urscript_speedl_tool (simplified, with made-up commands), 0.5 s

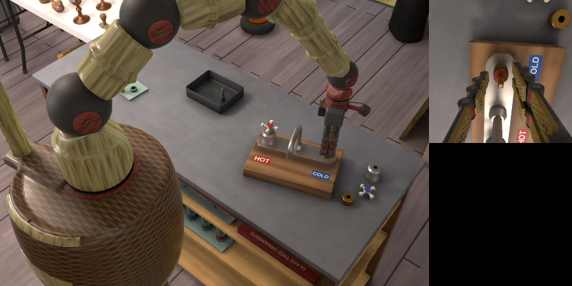R 311 1070 1008, 0 100 0, -27 0 -96, 37. Base. Camera 1178, -3 72 69, 100 4 0

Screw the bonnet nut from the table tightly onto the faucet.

speedl(in_tool([0.040, 0.056, -0.099, 0.00, 0.00, 0.00]), a=5)
rq_move(159)
set_base([0.000, 0.000, 0.000])
